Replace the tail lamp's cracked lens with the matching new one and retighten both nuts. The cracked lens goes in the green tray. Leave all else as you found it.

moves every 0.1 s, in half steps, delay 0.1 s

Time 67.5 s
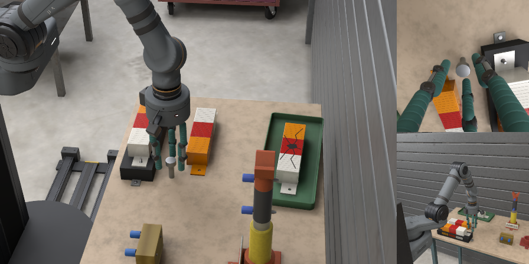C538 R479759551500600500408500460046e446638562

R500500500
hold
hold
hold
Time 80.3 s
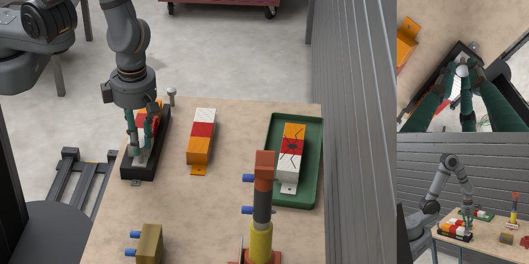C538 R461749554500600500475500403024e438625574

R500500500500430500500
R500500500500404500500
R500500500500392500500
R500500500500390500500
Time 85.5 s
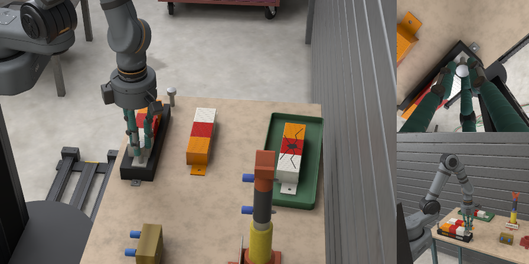C538 R461749554500600499476499403025e438625574

hold
R500500500502484499510
R500500500502462499500
R500500500500430500500
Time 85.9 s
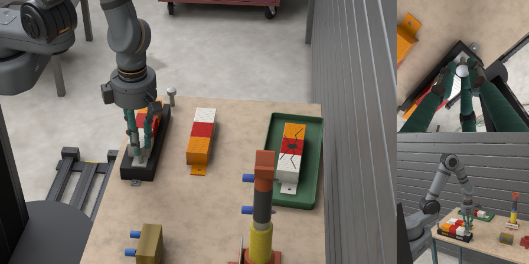C538 R461749553500600500483500401024e438625574

R500500500500402500500
R500500500500390500500
R500500500500390500503e492498484
R500500500502392499500
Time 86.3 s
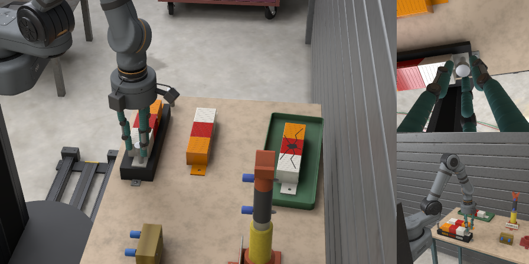C538 R461749554500600500553500415035e438624572

R499500498502392499500
R500500500502390499500
R501500502502394499500
R500500500502410499500
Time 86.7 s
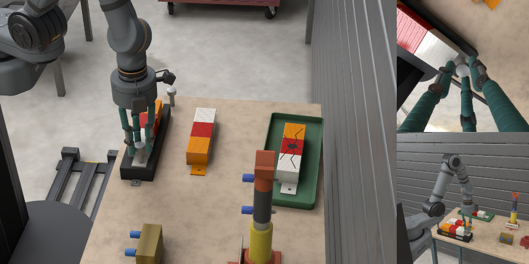C538 R461749554500600500598500482031e436624569

R499500498500434500483
R500500500500478500500
R501500502500522500500
R500500500500566500500
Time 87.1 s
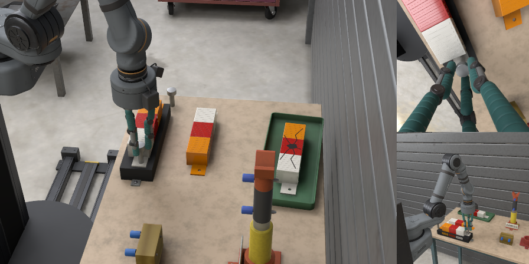C538 R461749554500600500599500516026e435624568

R500500500500596500500
R500500500500610500500
R500500500500612500500
R500500500500612500500
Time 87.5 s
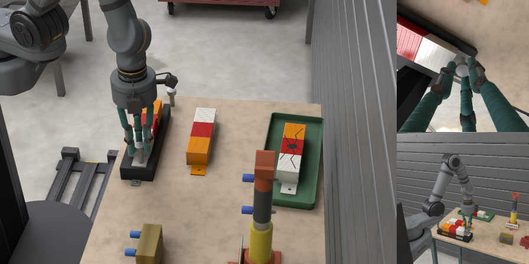C538 R461749554500600500586500448025e436624570

R500500500498612501500
R501500502498612501500
R500502500500610500500
R500502500500596500500
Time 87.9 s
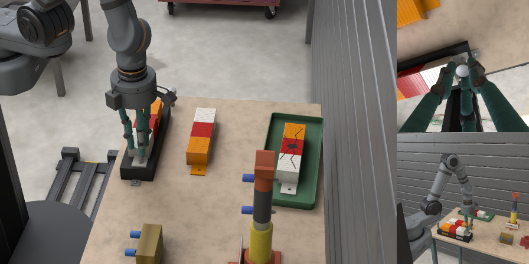C538 R461749554500600499520499402026e438624572

R500502500500576500500
R501500502501544502500
hold
R500500500500504500500
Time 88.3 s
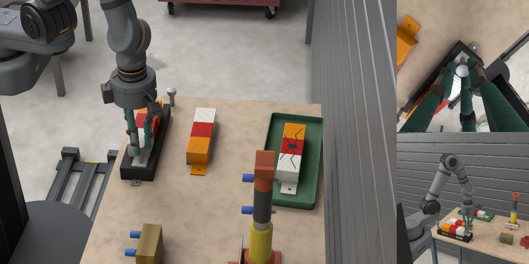C538 R461749553500600500475500403025e438625574

hold
hold
R500500500500502500521
hold
hold
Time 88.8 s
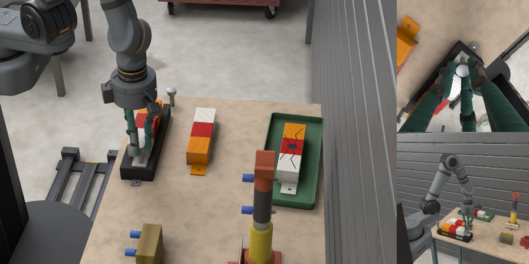C538 R461749554500600500474500403029e438625574

hold
hold
hold
R500500500500498500500
R500494500500490500500
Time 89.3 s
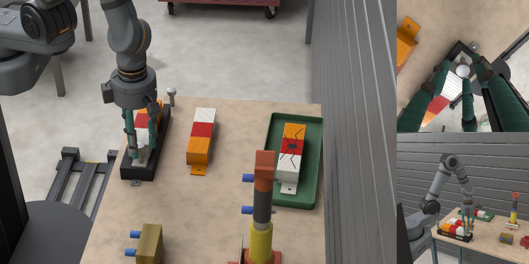C538 R461749553500600500474500403046e438625574

R501484502500480500500
R502470503500462500500
R503464508500444500500
R506470523500428500500
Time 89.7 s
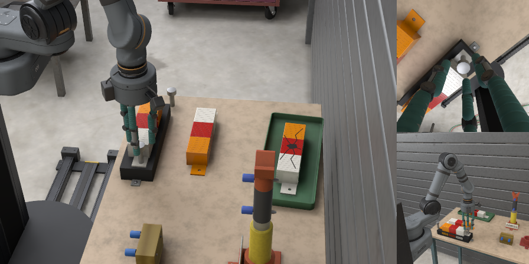C538 R461745554500600500490500400046e436623575

R509480538502416499500
R512490550502408499500e492490520
R514496556500406500500e496492519
R513500559500408500500e501496523
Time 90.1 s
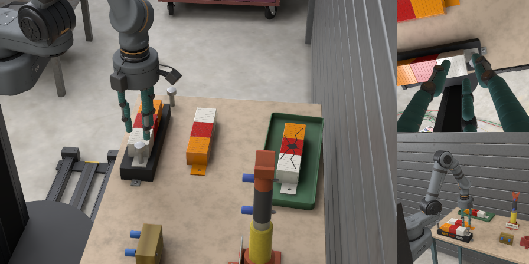C538 R463741561500600500550500413046e432620581

R514504560503410501500
R515506565503408501500
R515508565502408499500
R516508566502408499500
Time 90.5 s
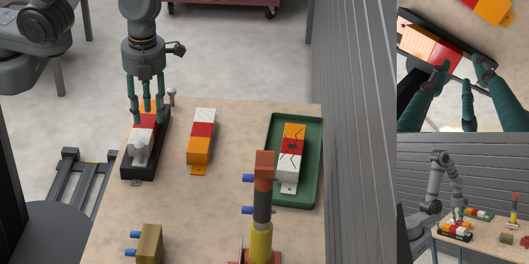C538 R467741577500600499597500475046e434620588

R516508566502408499500
R516510566502408499500
R515512569503408501500
R517512568501408502500
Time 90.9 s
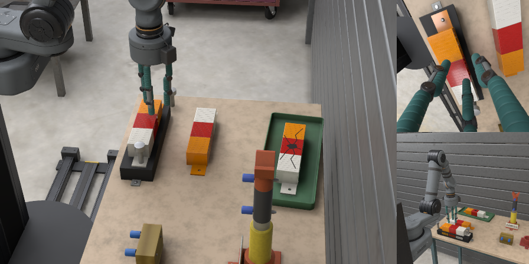C538 R470743590500600499593500536046e437620594

R517514568500408500500
R517514571502408499500
R515514569503408501500
R517514568503410501500
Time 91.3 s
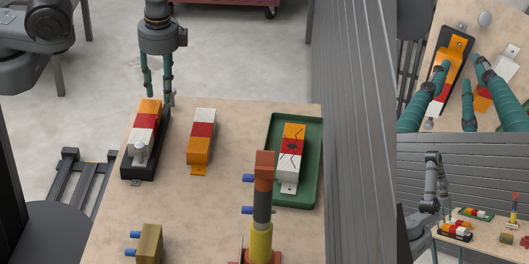C538 R473746605500600499547501588046e442622602

R516514566502414499500
R515512558502426499500
R511508545502440499500
R509508535503452501500
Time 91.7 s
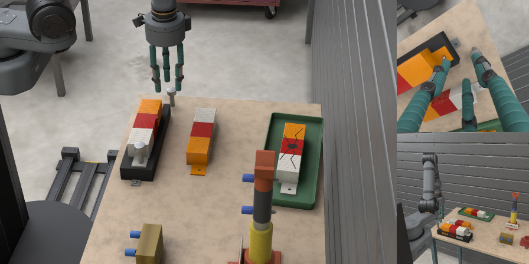C538 R477749620500600499484501599046e447625611

R506506527503464501500
R503504515500482500500
hold
hold
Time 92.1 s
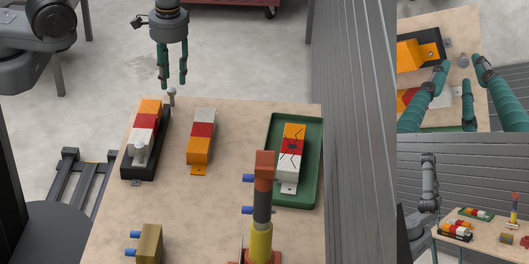C538 R478751626500600500458500591046e448627615

hold
hold
R500508500
R500518500
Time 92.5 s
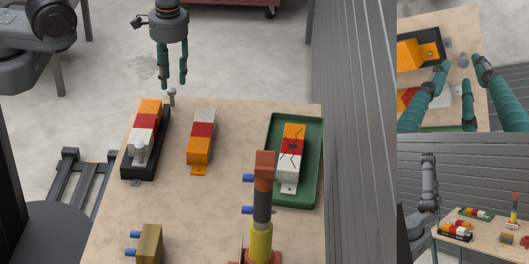C538 R478751626500600500458500591046e449627615

R500528500
R499534498
R499530498
R500522500
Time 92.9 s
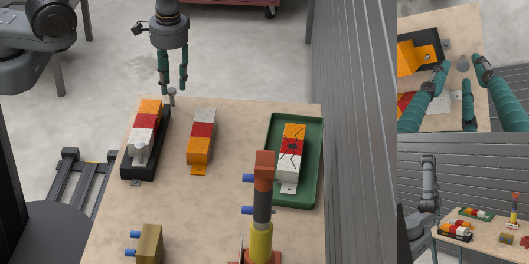C538 R478756626500600500458500591046e452630616

R498512501
hold
hold
hold
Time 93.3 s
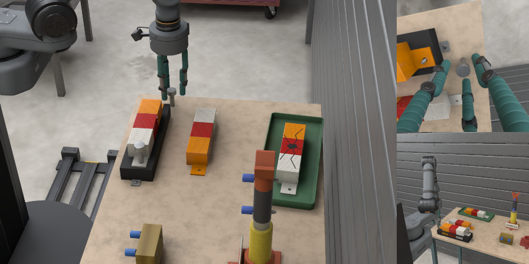C538 R478759626500600500458500591046e454632617

R500500500500498500468
hold
R500500500500500500500
hold
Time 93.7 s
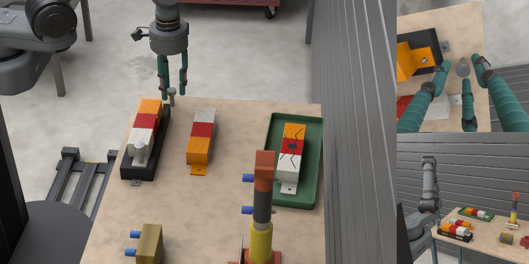C538 R478759626500600500457500590042e454632617

hold
hold
hold
hold
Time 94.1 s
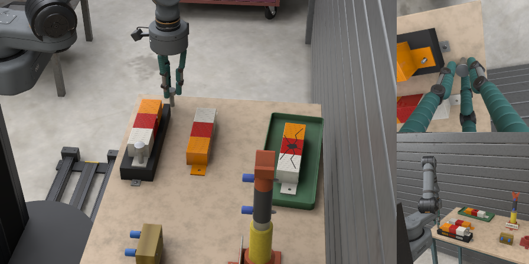C538 R478759626500600500457500590025e454632617

hold
hold
R500494500
R500486500500496500500
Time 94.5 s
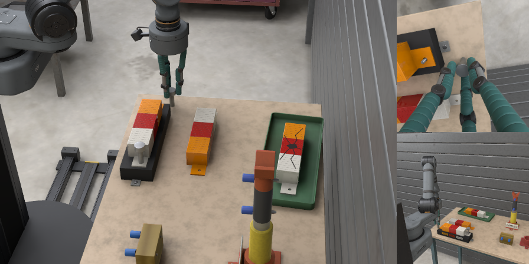C538 R478759626500600500457500590024e454632617

R498482497500482500500
R496480491500462500500
R493478486501438502500
R490478482501418502500
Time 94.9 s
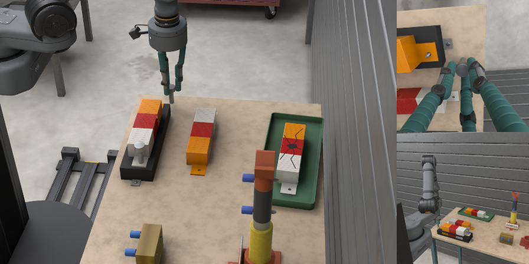C538 R477756625500600500444500583024e452630615

R489476481500408500500
R487478480500404500500
R488478479500402500500
R488480479501404502500
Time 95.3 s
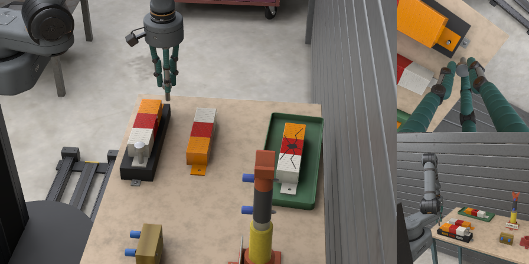C538 R475751621500600500405500530024e446626610

R488480479501404502500
R489480481500402500500
R489480481500402500500
R487482480500402500500
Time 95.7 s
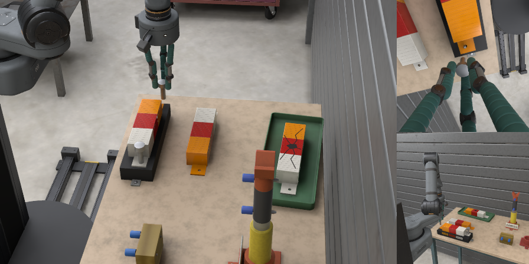C538 R472746616500600500409500458024e441624604

R489482481500408500500
R490484482500416500500
R493488486500432500500
R493492490500450500500
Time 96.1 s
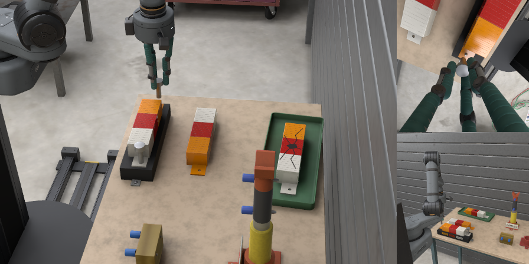C538 R470742612501600500458500409024e435622600

R496494493498470501500
R499496498499488503500
hold
R500500500500500500500
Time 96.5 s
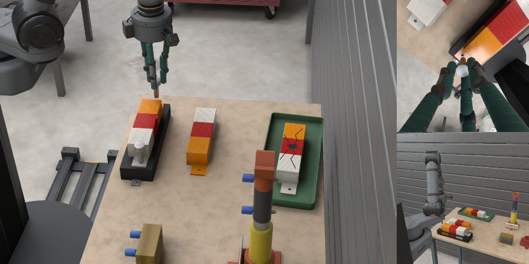C538 R469741610500600500482500402024e434621598

hold
R500500500
R500504500500496500500
R500512500500488500500
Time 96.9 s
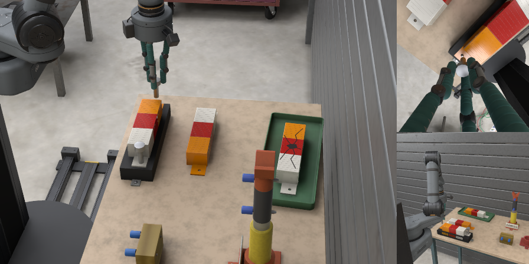C538 R469741610500600500482500402024e434621598

R500518500502484499500
R500522500502484499500
R502520499500488500500
R500518500500494500500
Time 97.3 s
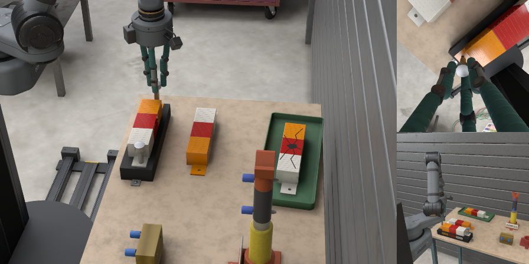C538 R469745610500600500494500400024e437623599

R500512500
hold
R500500500
R500500500
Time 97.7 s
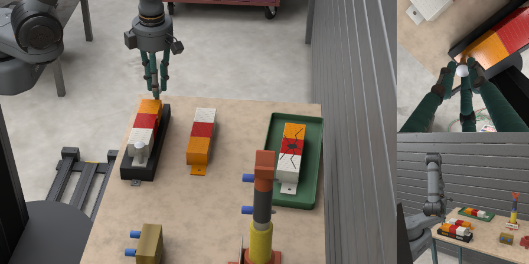C538 R469747610500600501495501400024e438624599

hold
R500504500
R500510500
R500510500498508501500
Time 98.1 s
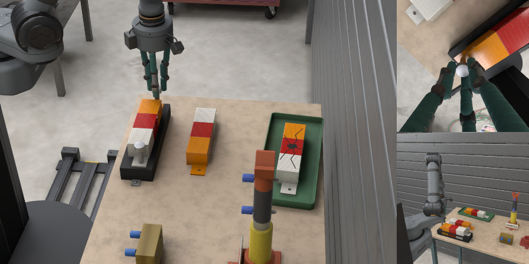C538 R469747610500600500495500400024e439624599

R500506500498524501500
R501502497500550500500
R502502499500582500500
R502502499498604501500
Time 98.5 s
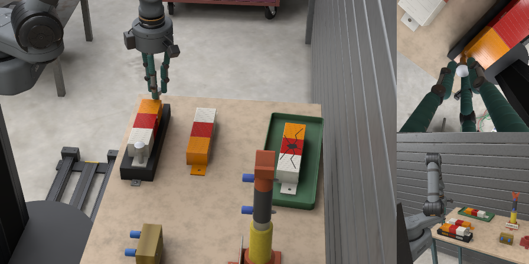C538 R469749610500600500468500405024e440625600

R502502499498610501500
R502502499498610501500
R502502499498612501500
R502502499498610501500
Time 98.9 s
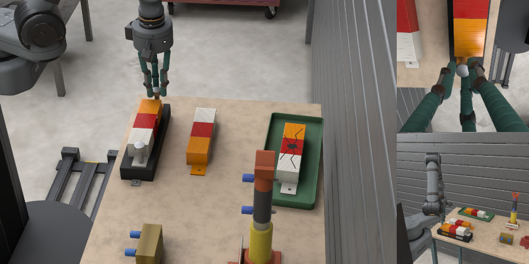C538 R469749610500600500413500450024e440624601

R502502499498610501500
R502502499498610501500
R502502499498610501500
R502502499498610501500
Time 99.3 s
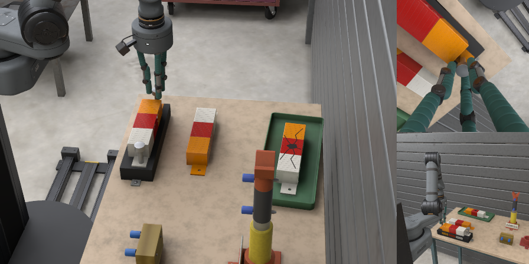C538 R469749610500600500405500530024e441623602

R502502499498610501500
R502502499498610501500
R502502499498610501500
R502500499498610501500
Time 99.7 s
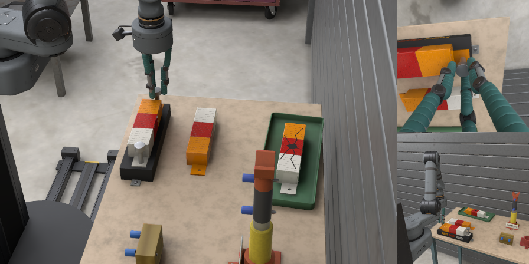C538 R469749610500600500459500591024e442623604

R502500499498610501500
R502500499498610501500
R502498499500610500500
R502498499500610500500
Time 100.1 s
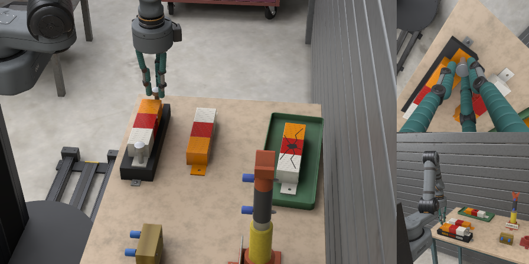C538 R469749610500600500540500592024e442622606

R502496499498610501500
R502496499498610501500
R502496499500610500500
R502494499500608500500
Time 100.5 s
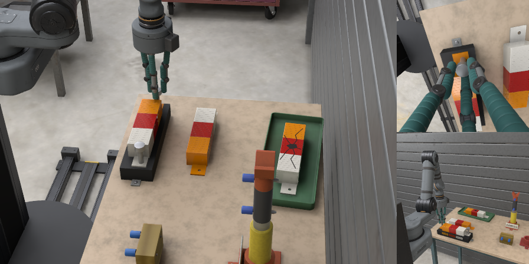C538 R469749610500600500595500531024e443622608

R502494499498608501500
R502492499498608501500
R502492499500610500500e494496502
R502492499500602500500
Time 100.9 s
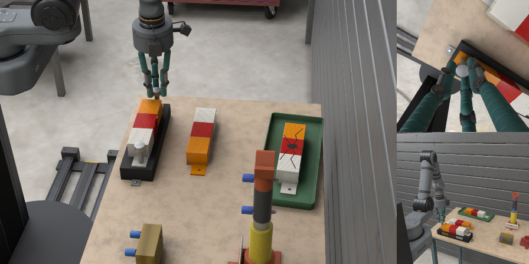C538 R469749610500600500587500451024e443622610

R502492499500586500500
R502492499500558500500
R502492499500526500500
hold
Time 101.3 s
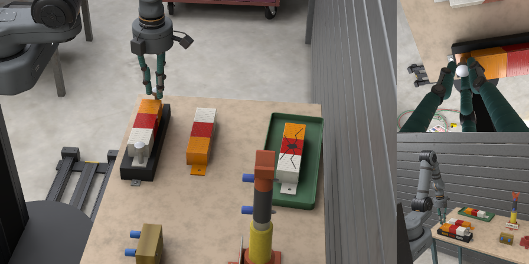C538 R469749610500600500540500408024e443622611

hold
R502492499500480500510
R502492499500458500500
R502492499500428500500
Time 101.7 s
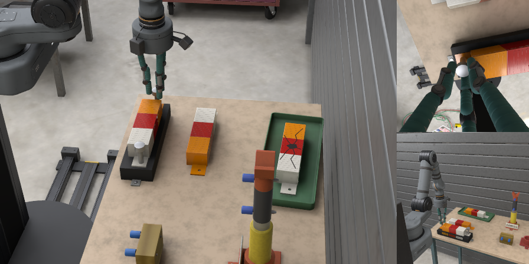C538 R469749610500600500543500410025e443622611

R498500501500402500500
R500502500500390500500
R499500498500390500500
R497500499501392502500
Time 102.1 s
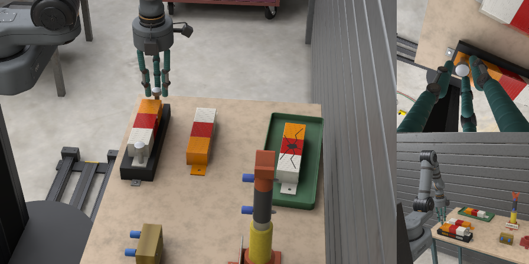C538 R469748610500600500590500457035e443621610

R498500501501390502500
R501500502502392499500
R500500500502392499500
R499502498501390502500
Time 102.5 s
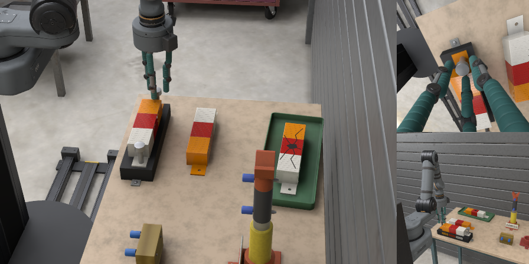C538 R469748610500600500593500537034e442621608

R500502500501390502500
R500500500503392501500
R500500500502392499500
R500500500500390500500
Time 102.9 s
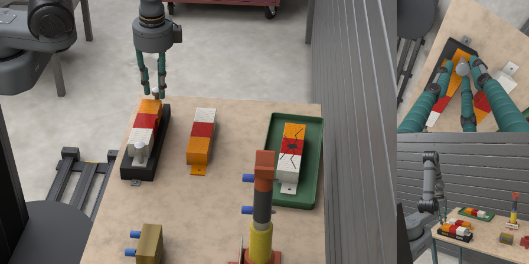C538 R469748610500600500525500597034e442622605

R500500500500390500500
R500500500501392502500
R500500500501392502500
R500500500502390499500
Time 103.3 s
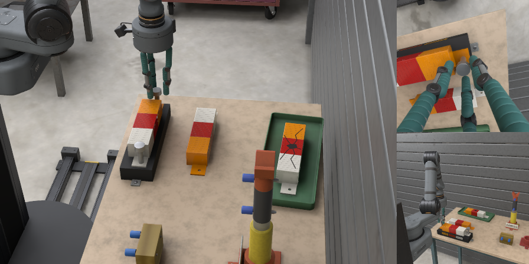C538 R469748610500600500454500589034e441623604

R500500500502390499500
R500500500500390500500
R500502500500392500500
R500502500501392502500
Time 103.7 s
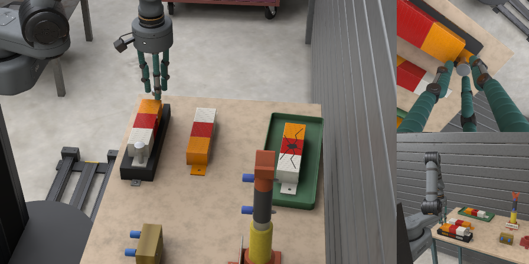C538 R469748610500600500403500525034e441623602

R500500500501390502497
R500500500500390500500
R500500500500392500500
R500500500502392499500
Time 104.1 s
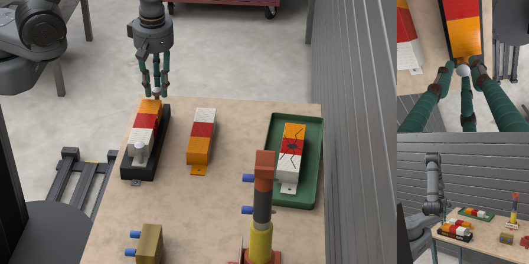C538 R469748610500600500423500437032e440624601

R500500500502394499500
R500500500500408500500
R500500500500434500483
R500500500500478500500
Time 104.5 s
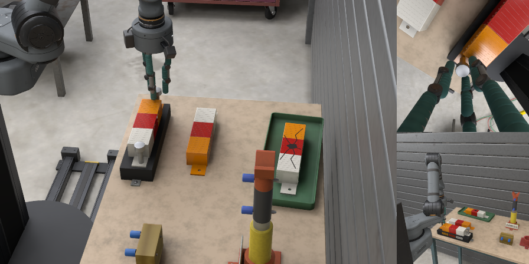C538 R469748610500600500479500402031e440625600

R500500500500522500500
R500500500500566500500
R500500500500596500500
R502500499500608500500
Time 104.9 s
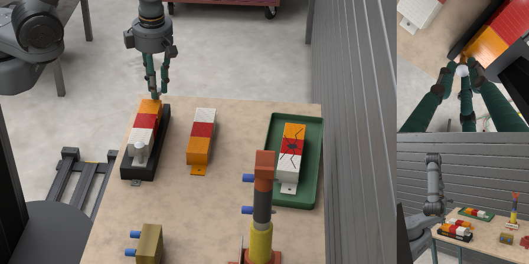C538 R469748610500600500458500409025e440624600

R502500499500610500500
R502500499498610501500
R502500499498610501500
R502500499500608500500
